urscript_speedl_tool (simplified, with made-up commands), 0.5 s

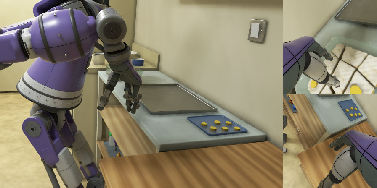R -46 263 734, -17 97 -20, 64 26 72, 96, tips 15 -12 123, 23 106 124, 6 106 125, -10 40 66. L -88 351 1806, 1 100 0, -100 1 9, 29, tips 15 -17 128, 22 -83 129, 5 -38 95, -10 -40 63. Base. Camera 441, 2 29 96, 100 -7 0

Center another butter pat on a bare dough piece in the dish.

right: speedl(in_tool([0.000, 0.000, 0.000, 0.00, 0.00, 0.00]), a=5)
right: rq_move(0)
right: set_thumb([0.000, 0.000, 0.000])
right: set_index([0.000, 0.000, 0.000])
right: set_middle([0.000, 0.000, 0.000])
right: set_ring([0.000, 0.000, 0.000])
left: speedl(in_tool([0.000, 0.000, 0.000, 0.00, 0.00, 0.00]), a=5)
left: rq_move(64)
left: set_thumb([-0.001, 0.025, -0.006])
left: set_index([-0.007, -0.014, -0.005])
left: set_middle([0.000, -0.005, -0.008])
left: set_ring([0.000, 0.000, 0.003])
set_base([0.000, 0.000, 0.000])
